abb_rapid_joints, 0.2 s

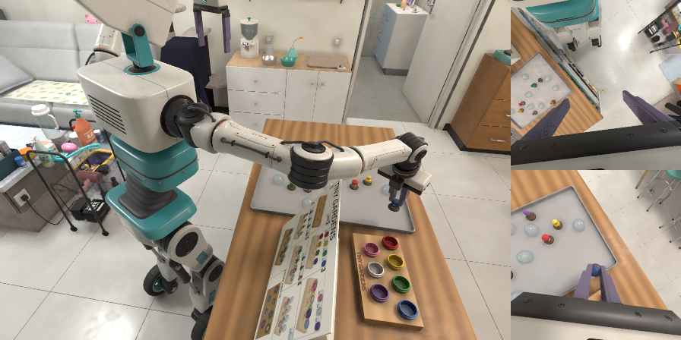R joints 105 87 -114 65 -80 63 -15, 440 -697 133, 34 -5 -94, -16 -99 0, 19. L joints 144 15 -114 72 140 -101 50, 432 89 468, 0 0 -100, 0 100 0, 128. Torso joints 389. Base. Camera -345 -760 781, 60 50 -63, 64 -77 0
T_ROB_R: MoveAbsJ [105.0,86.9,-113.9,64.6,-79.9,62.8,-15.4], vmax, fine, tool0;
T_ROB_R: g_MoveTo 18.6;
T_ROB_L: MoveAbsJ [143.7,15.3,-114.1,72.0,140.3,-101.2,50.5], vmax, fine, tool0;
T_ROB_L: g_MoveTo 128.0;
Set_torso [388.7];
Set_base [0.0,0.0,0.0];

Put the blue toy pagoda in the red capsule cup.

T_ROB_R: MoveAbsJ [105.3,92.5,-111.2,63.0,-77.2,67.4,-32.6], vmax, fine, tool0;
T_ROB_R: g_MoveTo 8.2;
